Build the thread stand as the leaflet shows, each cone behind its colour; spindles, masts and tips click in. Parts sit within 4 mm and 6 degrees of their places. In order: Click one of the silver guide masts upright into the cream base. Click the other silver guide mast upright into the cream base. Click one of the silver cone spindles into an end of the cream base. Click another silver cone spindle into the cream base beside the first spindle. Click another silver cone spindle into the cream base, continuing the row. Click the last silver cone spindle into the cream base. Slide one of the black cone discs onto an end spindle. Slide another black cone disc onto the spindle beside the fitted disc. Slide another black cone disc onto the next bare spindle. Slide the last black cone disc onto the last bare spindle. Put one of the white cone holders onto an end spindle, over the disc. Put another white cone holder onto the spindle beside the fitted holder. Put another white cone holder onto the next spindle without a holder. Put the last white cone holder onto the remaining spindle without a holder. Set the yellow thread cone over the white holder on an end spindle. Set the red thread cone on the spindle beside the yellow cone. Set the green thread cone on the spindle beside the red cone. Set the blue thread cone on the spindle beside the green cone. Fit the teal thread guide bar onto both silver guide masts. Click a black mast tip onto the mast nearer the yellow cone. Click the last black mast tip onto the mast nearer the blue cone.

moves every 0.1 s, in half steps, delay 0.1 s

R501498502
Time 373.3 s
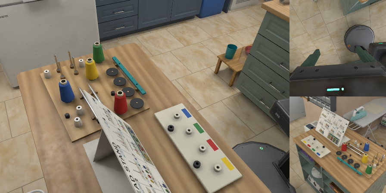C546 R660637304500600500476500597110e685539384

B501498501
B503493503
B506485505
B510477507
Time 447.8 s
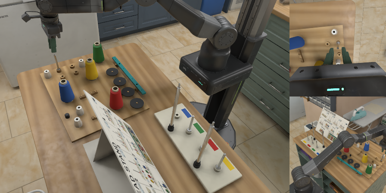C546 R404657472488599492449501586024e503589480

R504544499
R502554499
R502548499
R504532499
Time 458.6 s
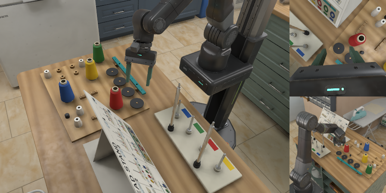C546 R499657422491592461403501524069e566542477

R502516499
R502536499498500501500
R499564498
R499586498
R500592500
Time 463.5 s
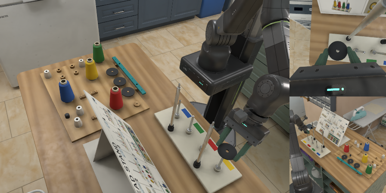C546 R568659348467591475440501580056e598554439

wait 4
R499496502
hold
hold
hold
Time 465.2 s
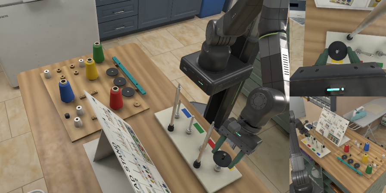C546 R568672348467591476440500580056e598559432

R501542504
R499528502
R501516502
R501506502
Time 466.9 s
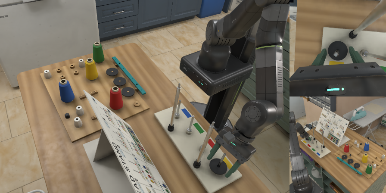C546 R568682348467591475440500580068e598564427

R504478505
R515462519500502500500
R532450541500504500500
R528442565500506500500
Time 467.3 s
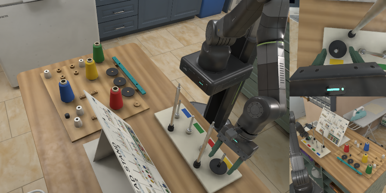C546 R569678350467591476440500580068e598561430

R506442581500510500500
R477448589500514500500
R456456589500516500500
R441464587500516500500
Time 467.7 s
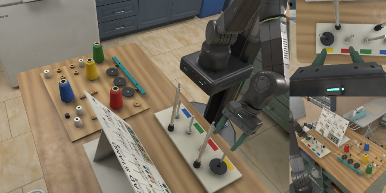C546 R571666366466591478446500584068e599550446

R431470583500516500500
R426474580500516500500
R422478579502516499500
R419482576502516501500
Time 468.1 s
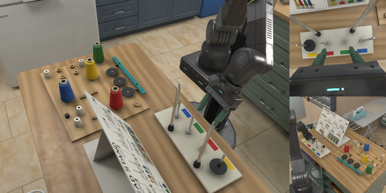C546 R557659385463591482457501590068e593543461

R419484574501516502500
R416486573500516500500
R414488571500516500500
R413490569501516502500
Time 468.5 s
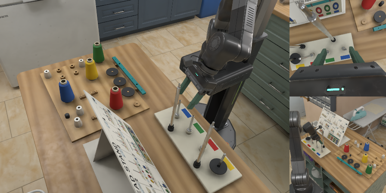C546 R539655401462591487468500595068e588540470

R413492569501516502500
R413492567500516500500
R410494566500516500500
R410498564501516502500
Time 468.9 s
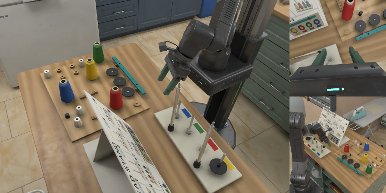C546 R520654416461591491479501598068e583539476

R409500562502516501500
R409504562502516501500
R409508560501514502500
R425512551500512500500
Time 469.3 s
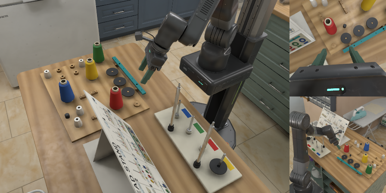C546 R500654430460591496491500600068e576540477

R449516534500508500500
R473514516501504502500
R489506505501502502500
hold
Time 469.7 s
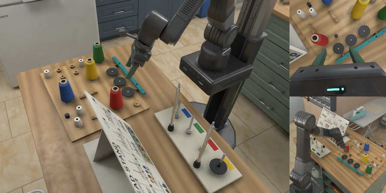C546 R488657438460592499498500600068e569542475

hold
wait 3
R502500499
hold
hold
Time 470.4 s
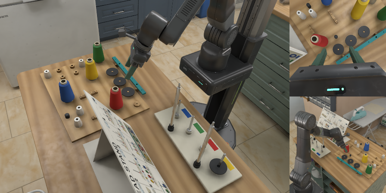C546 R487657438459591499498500600068e569542475

hold
R502516501
R504536501
R504564501
R502584501
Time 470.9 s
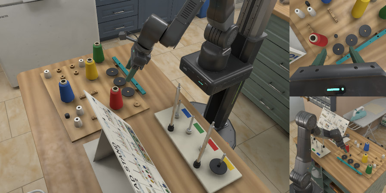C546 R488661438459591499498500600068e567543473

R501590502499500502500
R502582499
R504564501
R502542501
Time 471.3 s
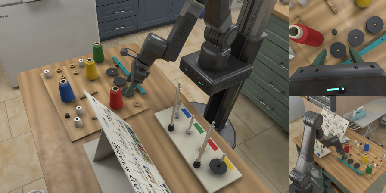C546 R488680438458591499498500600068e555550463

R502520501
hold
hold
hold
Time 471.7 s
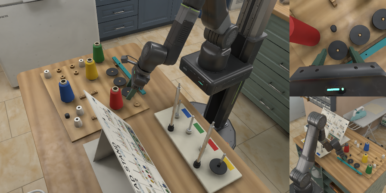C546 R488686438458591499498500600068e550553461

hold
hold
R500498500500500500481
hold
R502500501
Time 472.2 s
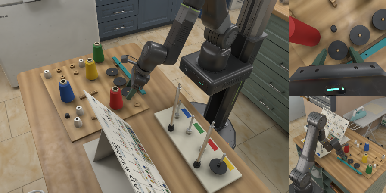C546 R488686438458591499498500600068e550553462

hold
hold
hold
R502490501
R502476499
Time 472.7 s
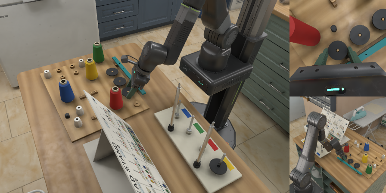C546 R488686438458591499498500600058e550553461

R518458489500498500500
R543442474
R564436460500496500500
R578444450500492500500
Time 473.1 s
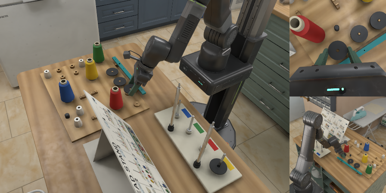C546 R492677435458591498497501600058e559548464

R582454444500492500500
R584460442499492498500
R583464440499492498500
R583466438500492500500
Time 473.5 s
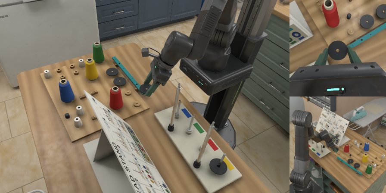C546 R510667423459591496491501600058e574543467

R584468436500492500500
R584472436499492498500
R584474434499492498500
R584476434500492500500
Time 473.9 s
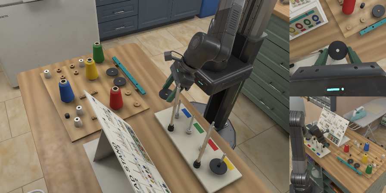C546 R528660409459591494485500599058e584541468

R581478430500492500500
R580482429499492498500
R577486425499490498500
R574488422500490500500
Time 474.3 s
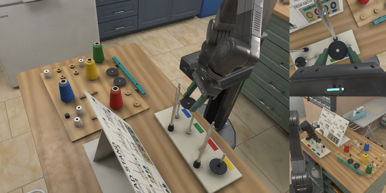C546 R547655393459591491479500598058e591542464

R562498417498492501500
R544512411498492499500
R519522424499492498500
R495524452
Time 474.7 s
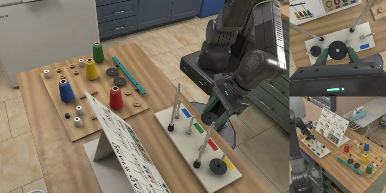C546 R560655374460591489473500596058e596546453

R484516479
R488506495
hold
hold
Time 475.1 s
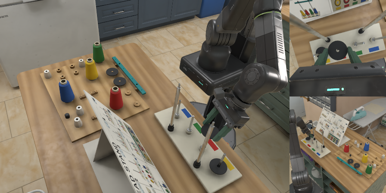C546 R559659367461591488471500596058e595550446

hold
hold
R499498504
hold
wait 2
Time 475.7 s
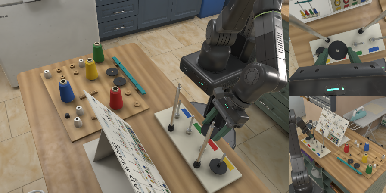C546 R559659367461591488471500596058e595550446

R499508502
R497518503
R499520502
R501520502
R501532502
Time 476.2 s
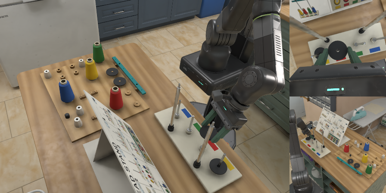C546 R558662367461591488471500596058e595551445

R499546502
R499556502
R501558502
R501552502
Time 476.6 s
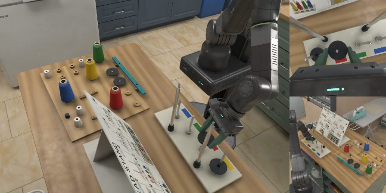C546 R558671367461591488471500596058e595554439

R501542502
R501528502
R501516502
R501506502
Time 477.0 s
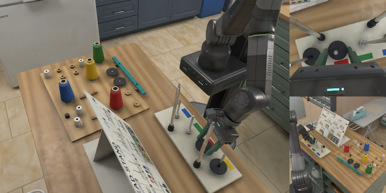C546 R558681367461591488471500596058e594559433

hold
hold
R501498502498500501511
hold
hold
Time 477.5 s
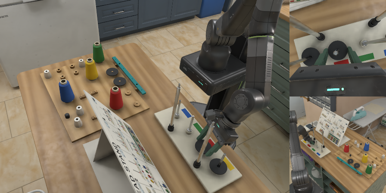C546 R558682367461591487471501596058e594559433

hold
R499498502
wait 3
R501496502
hold
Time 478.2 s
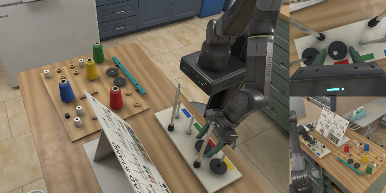C546 R558682367460591487471501596069e594559433

R501490504
R505476505
R515458517
R530440535500502500500
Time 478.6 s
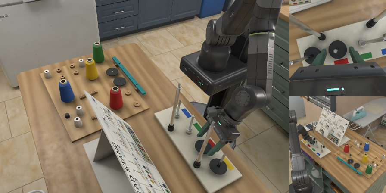C546 R559678368461591487471501596069e595558435

R528428559500506500500
R508428576500508500500
R480438586502512499500
R456452591502514499500
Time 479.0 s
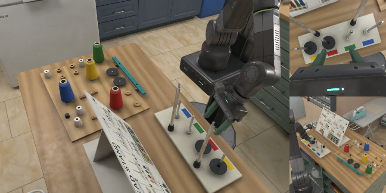C546 R563663382460591489475501597069e597548450

R439464589500514500500
R428474586500514500500
R421482582502516499500
R418490580502516499500
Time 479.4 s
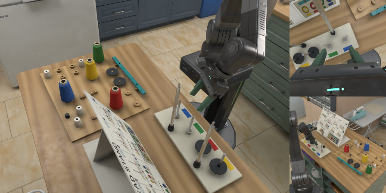C546 R549656401460591493486501599069e593541467

R415494577501514502500
R413498576501514502500
R412502572500514500500
R409504570500514500500
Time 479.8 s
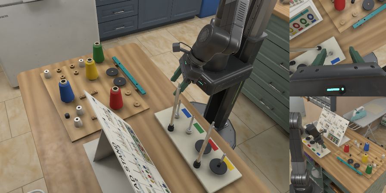C546 R531655418459591498497501600069e588539476

R409506568501514502500
R409510568501514502500
R408514566501514502500
R406518565501514502500
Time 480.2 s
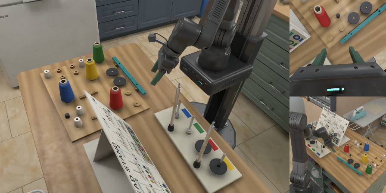C546 R511657433459591502507501600069e581539477

R405522563502514499500
R407524561502514499500
R410530558501512502500
R412540557501512502500
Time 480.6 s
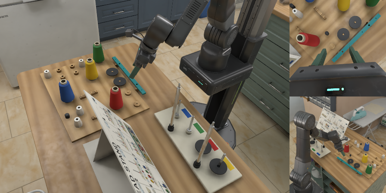C546 R491662447460592507518500598069e570542475

R427542545501510502500
R455540527501506502500
R480528512
R495512504
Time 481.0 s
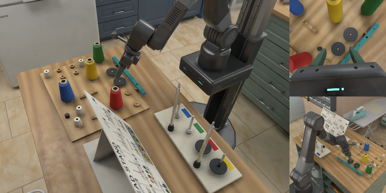C546 R478671455461591509524500597069e556547472

hold
hold
R501500502
hold
R502506499
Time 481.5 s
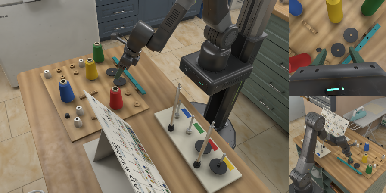C546 R477672455460591509524500597069e554548471

R504518499500502500500
R504534499
R502550499
R502554499
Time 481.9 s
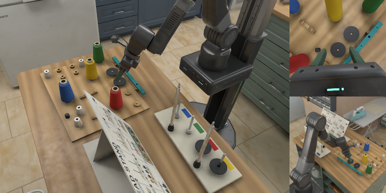C546 R478676455460591510525500597069e551550469

R502542501
R502524501
hold
hold
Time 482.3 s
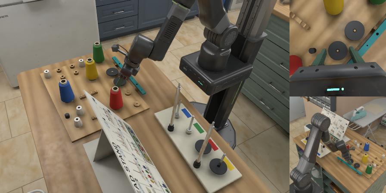C546 R478686455460591510525500597069e544554466

hold
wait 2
R502500499
hold
hold
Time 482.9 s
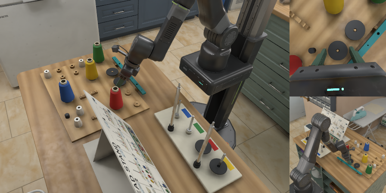C546 R478686455460591510525500597069e544554466

hold
R502498501498500501480
hold
hold
hold
